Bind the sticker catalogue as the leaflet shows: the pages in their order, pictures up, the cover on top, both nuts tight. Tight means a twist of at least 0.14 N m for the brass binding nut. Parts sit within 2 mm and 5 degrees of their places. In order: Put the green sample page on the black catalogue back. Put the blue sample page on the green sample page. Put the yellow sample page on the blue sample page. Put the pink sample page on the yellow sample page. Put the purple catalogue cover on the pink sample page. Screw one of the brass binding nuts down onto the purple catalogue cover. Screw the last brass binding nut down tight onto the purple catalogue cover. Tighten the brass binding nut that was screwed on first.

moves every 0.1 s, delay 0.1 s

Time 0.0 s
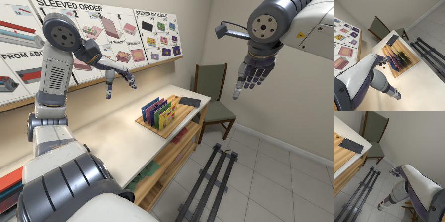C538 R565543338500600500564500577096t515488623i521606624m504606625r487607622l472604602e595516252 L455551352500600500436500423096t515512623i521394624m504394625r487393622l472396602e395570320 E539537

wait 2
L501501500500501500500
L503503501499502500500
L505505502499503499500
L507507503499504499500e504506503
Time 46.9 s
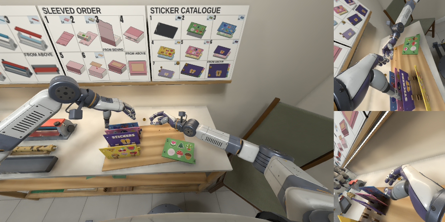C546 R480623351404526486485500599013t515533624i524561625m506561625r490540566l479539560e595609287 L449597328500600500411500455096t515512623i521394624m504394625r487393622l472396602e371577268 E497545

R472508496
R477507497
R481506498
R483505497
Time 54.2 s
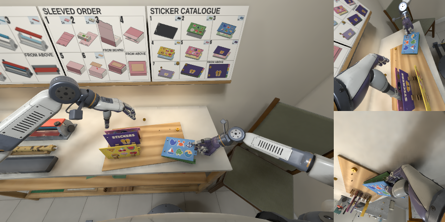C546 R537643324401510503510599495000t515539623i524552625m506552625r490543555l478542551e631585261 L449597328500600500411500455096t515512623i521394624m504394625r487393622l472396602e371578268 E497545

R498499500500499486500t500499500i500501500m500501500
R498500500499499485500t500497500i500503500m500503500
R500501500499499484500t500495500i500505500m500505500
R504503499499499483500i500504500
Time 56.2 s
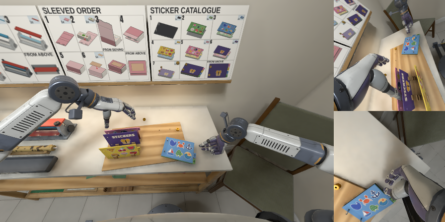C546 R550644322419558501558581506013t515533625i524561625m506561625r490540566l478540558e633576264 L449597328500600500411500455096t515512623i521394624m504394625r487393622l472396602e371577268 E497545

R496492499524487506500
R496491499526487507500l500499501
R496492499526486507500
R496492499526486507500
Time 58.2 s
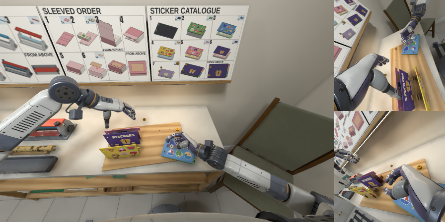C546 R501626317404526492493503600013t515533625i524561625m506561625r490540566l479539559e616612249 L449597328500600500411500455096t515512623i521394624m504394625r487393622l472396602e371578268 E497545

R447499495503499501500e451535504
R451502495e453530501
R461505496501500500500e460522498
R470507497
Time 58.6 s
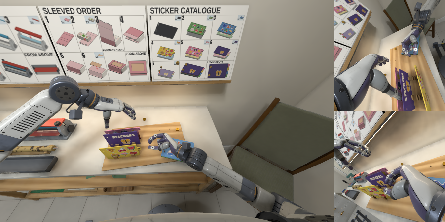C546 R479626315404526491491499600013t515533625i524561625m506561625r490540566l479539559e596626251 L449597328500600500411500455096t515512623i521394624m504394625r487393622l472396602e371578268 E497545

R476507497
R480506498
R482505498
R485505498
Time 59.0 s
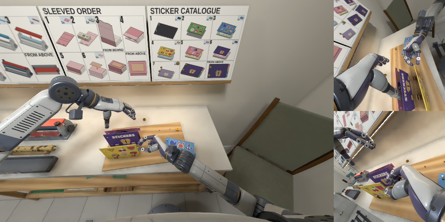C546 R468628314404526491491499600013t515533625i524561625m506561625r490540566l479539559e585632250 L449597328500600500411500455096t515512623i521394624m504394625r487393622l472396602e371578268 E497545

R488503498
R492502499
R496501500
hold
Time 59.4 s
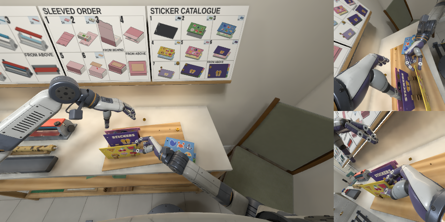C546 R463630314404526491491499600013t515533625i524561625m506561625r490540566l479539559e579634249 L449597328500600500411500455096t515512623i521394624m504394625r487393622l472396602e371578268 E497545

hold
hold
Rt500506500i500496500m500495500
hold
Rm500495500
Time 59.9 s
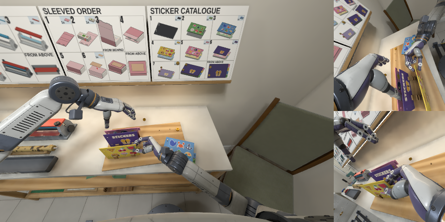C546 R462630314404526492491499600009t515535625i524559625m506559625r490540566l479539559e579634249 L449597328500600500411500455096t515512623i521394624m504394625r487393622l472396602e371578268 E497545

Rt500505500i500496500m500495500
Rt500505500i500496500m500495500
Rt500503500i500496500m500497500
R500498500i500498500m500499499
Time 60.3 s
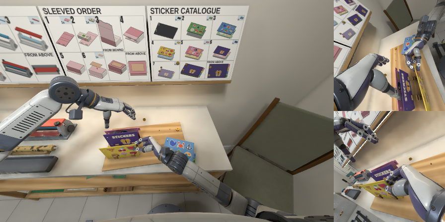C546 R462630314404526492491499600000t515539625i524555625m506554626r490540566l479539559e579634249 L449597328500600500411500455096t515512623i521394624m504394625r487393622l472396602e371578268 E497545

R501494500t501511496i499497498m499495497r500500499l500501499
R504486501t502519492i498494497m499492495r500500497l501501498
R507477501t502524490i497491496m499489495l501501497
R518474502499500500500i498490496m499489495r500500497
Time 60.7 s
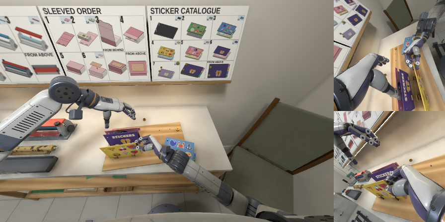C546 R463626314404526492491499600000t515541624i524555625m506554625r490540565l479540558e579634250 L449597328500600500411500455096t515512623i521394624m504394625r487393622l472396602e371578268 E497545

R534479504497500500500t502521491r500500497l500500498
R547486506495501500500i498490496m499489494r500500497l500500498
R552492507494501500500r500500497l500500498e553474504
R552496507494501501500e555468503
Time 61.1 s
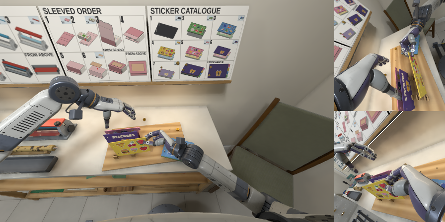C546 R478618316404526491492504600000t515541624i524555625m505553625r490540561l479540555e591629252 L449597328500600500411500455096t515512623i521394624m504394625r487393622l472396602e371578268 E497545

R552497508495501501500r500500497l500501498
R552498507493502500500
R553498507490502500500
R546500506486503501500m501490495r500501498l500501498
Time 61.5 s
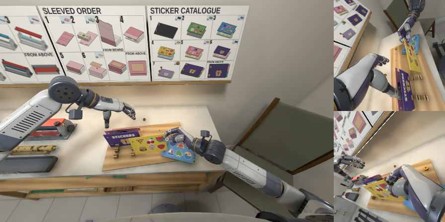C546 R500617319404525491495514599000t515541624i523555625m505553625r490540558l479541553e613614252 L449597328500600500411500455096t515512623i521394624m504394625r487393622l472396602e371578268 E497545

R535503506481505501500
R524505504477506500500
R518506503475506500500i498489496r499501499
R516506503475506500500e510482506
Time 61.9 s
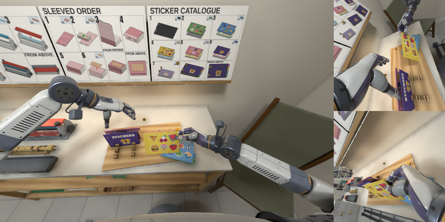C546 R514618321403521492502541591000t516541624i523555625m507553625r491541557l478542551e626599251 L449597328500600500411500455096t515512623i521394624m504394625r487393622l472396602e371578268 E497545

R517507503475506500500
R517507503476506500500r500502499
R516507503476506500500
R516507502476505500500
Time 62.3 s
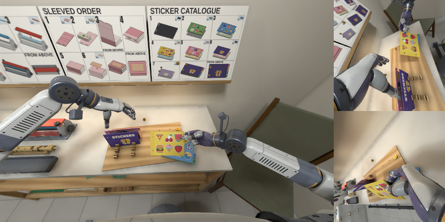C546 R521621322402518494509571570000t516541624i523554625m507553625r490543556l478542551e629593253 L449597328500600500411500455096t515512623i521394624m504394625r487393622l472396602e371578268 E497545

R516508502475505500500
R517510503475506500500
R517512503475506500500
R516514503476506500500
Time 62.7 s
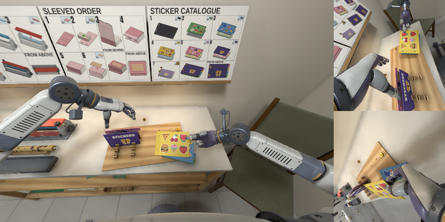C546 R528624323401516496513591539000t516541625i523554625m507553625r490543556l478542551e631589255 L449597328500600500411500455096t515512623i521394624m504394625r487393622l472396602e371578268 E497545

R515514503476506501500
R514513502477506501500
R513511502480505500500
R510511501485503500500
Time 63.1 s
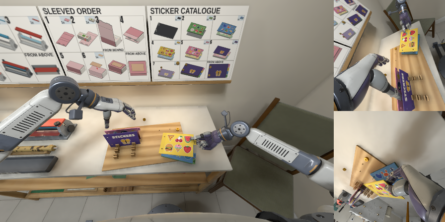C546 R535630324401514500514599505000t516541625i523554625m507553625r490543556l478542551e630590257 L449597328500600500411500455096t515512623i521394624m504394625r487393622l472396602e371578268 E497545

R506513501491502500500
R502511500
R501505500499500500500
R500501500
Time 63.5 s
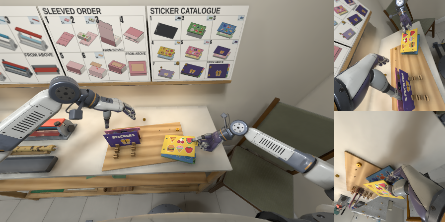C546 R537634324401514501514599493000t516541625i523554625m507553625r490543556l478542551e629591258 L449597328500600500411500455096t515512623i521394624m504394625r487393622l472396602e371578268 E497545

R500500500
hold
hold
R501503499503501500500
R501506498506502501500
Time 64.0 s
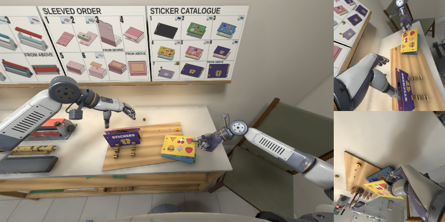C546 R537635324401514501514599493000t516541625i523554625m507553625r490543556l478542551e629591258 L449597328500600500411500455096t515512623i521394624m504394625r487393622l472396602e371578268 E497545

R501506498507502502500
R501504498505502501500
R501502499503501501500
hold
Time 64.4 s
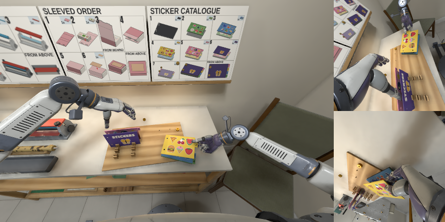C546 R537637324401512504512599501000t516541625i523554625m507553625r490543556l478542551e630591255 L449597329500600500411500455096t515512623i521394624m504394625r487393622l472396602e371578268 E497545

R500501500500500500500
hold
hold
R500502500
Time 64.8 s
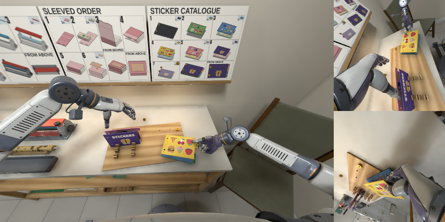C546 R538637324401512505512599502000t516541625i523554625m507553625r490543556l478542551e630591254 L449597328500600500411500455096t515512623i521394624m504394625r487393622l472396602e371578268 E497545

R500504499
R500506499
R500506500
R499504500
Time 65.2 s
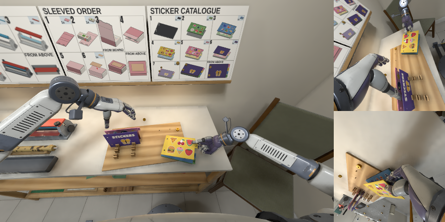C546 R538639323401512505512599502000t516541625i523554625m507553625r490543556l478542551e630591254 L449597328500600500411500455096t515512623i521394624m504394625r487393622l472396602e371578268 E497545

R499502500
R500502499
R501502498
R502501499
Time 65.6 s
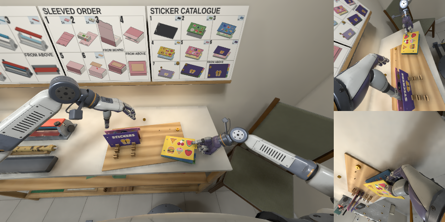C546 R537640323401512505512599502000t516541625i523554625m507553625r490543556l478542551e630592254 L449597328500600500411500455096t515512623i521394624m504394625r487393622l472396602e371578268 E497545

R502501501t501521491i498490496m498491496
R501502502
R499503502
R499505500
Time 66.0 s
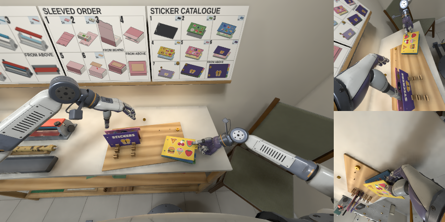C546 R538641323401512505512599502000t515541624i523554625m506554625r490543556l478542551e630592254 L449597328500600500411500455096t515512623i521394624m504394625r487393622l472396602e371578268 E497545

R499506499
R499504499
R499502500
hold
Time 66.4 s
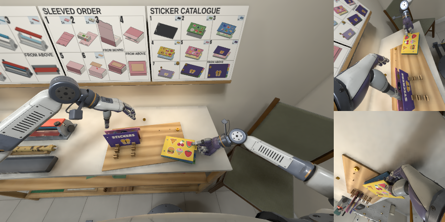C546 R538642323401512505512599502000t515541624i523554625m506554625r490543556l478542551e629593254 L449597328500600500411500455096t515512623i521394624m504394625r487393622l472396602e370578268 E497545

hold
hold
R499498500500501495500t501511496i499495498m500495498
R498497499500501490500t500499500i500499500m500499500
R498498499500500486500t500498500i500502500m500502500
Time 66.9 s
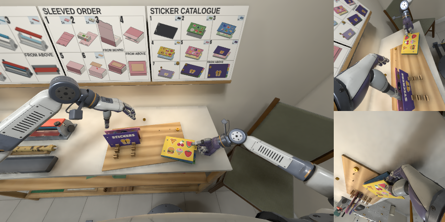C546 R537643323401515505515599502000t515541625i524554625m506554625r490543556l478542551e629593255 L449597328500600500411500455096t515512623i521394624m504394625r487393622l472396602e370578268 E497545

R498500500499500484500t500496500i500504500m500505500
R500501500499500484500t500493499i500509500m500508499r500499502l500499501
R503503500499501484500r500496504l500499504
R508503499499501483500t500496500i500503500m500505500r500499505l500499503
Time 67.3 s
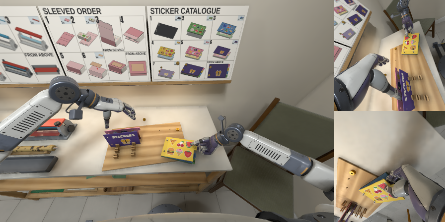C546 R537643323407536505536593501006t515537625i524558625m506557625r490543556l478541551e628592259 L449597328500600500411500455096t515512623i521394624m504394625r487393622l472396602e371578268 E497545

R513503499499500483500i500499500r500499503l501499505
R520505498500500485500r500501505l500500503
R525505497500500488500m500499500l500500503
R523501497500500493500l500500502
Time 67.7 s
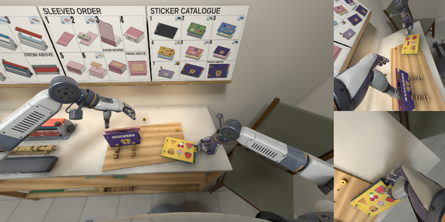C546 R543646323418556506556583500014t515532625i524561625m506562625r490541561l478540556e628591262 L449597328500600500411500455096t515512623i521394624m504394625r487393622l472396602e371578268 E497545

R517496497r500500502
R508496498
R503498500r500499501l501499501
Rr500499501
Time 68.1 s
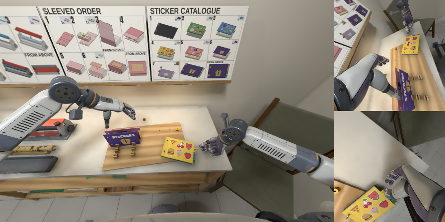C546 R551645322421561506561579499014t515532625i524561625m506561625r490541565l478540558e630587260 L449597329500600500411500455096t515512623i521394624m504394625r487393622l472396602e370578268 E497545

hold
hold
R497494501504497501500
R494488502509494502500
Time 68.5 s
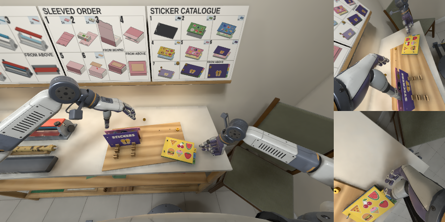C546 R551645322421561505561579500014t515532625i524561625m506561625r490540566l479539559e630586260 L449597328500600500411500455096t515512623i521394624m504394625r487393622l472396602e371578268 E497545

R492481503515491504500
R489476504520488505500
R483476506523486506500
R476478509524485507500
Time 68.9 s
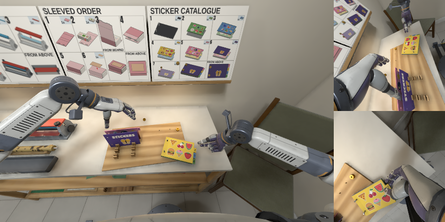C546 R546636323417555507555579528014t515532625i524561625m506561625r490540566l479539559e633583257 L449597328500600500411500455096t515512623i521394624m504394625r487393622l472396602e371578268 E497545

R469483511525485507500e498505501
R465487513525485507500
R461489515525485507500
R460491516525485507500
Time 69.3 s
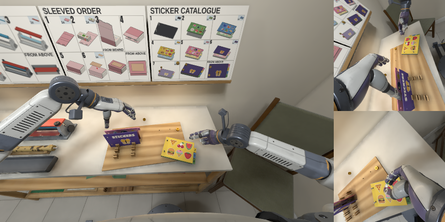C546 R533629328411544506537566565014t515532625i524561625m506561625r490540566l479539559e632585257 L449597328500600500411500455096t515512623i521394624m504394625r487393622l472396602e371578268 E497545

R459492516525485507500
R459492517525485507500
R459492517526485507500
R458492517525485507500
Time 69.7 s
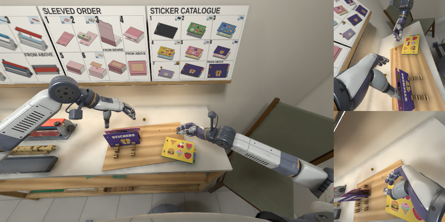C546 R515625335406534499514540591014t515532625i524561625m506561625r490540566l479539559e625596262 L449597328500600500411500455096t515512623i521394624m504394625r487393622l472396602e371578268 E497545

R456493516524485507500
R454494515523486507500
R451499511519489505500
R449504506513493503500
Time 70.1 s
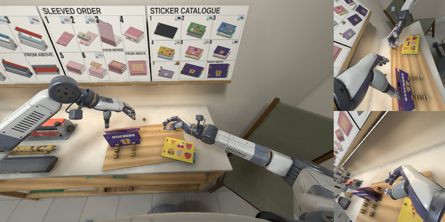C546 R497621341404527489491506599014t515532625i524561625m506561625r490540566l479539559e614602274 L449597328500600500411500455096t515512623i521394624m504394625r487393622l472396602e371578268 E497545

R448509499507496502500
R450511495
R458511495e460529497
R466510496500501500500e467522496
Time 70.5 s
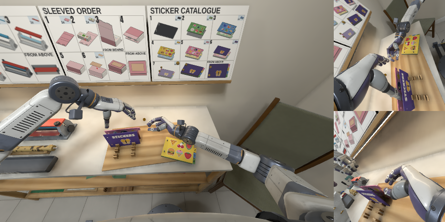C546 R475625340404526486485497599014t515532625i524561625m506561625r490540566l479539559e597613280 L449597328500600500411500455096t515512623i521394624m504394625r487393622l472396602e371578268 E497545

R474508496
R479506496
R482505498
R483505498
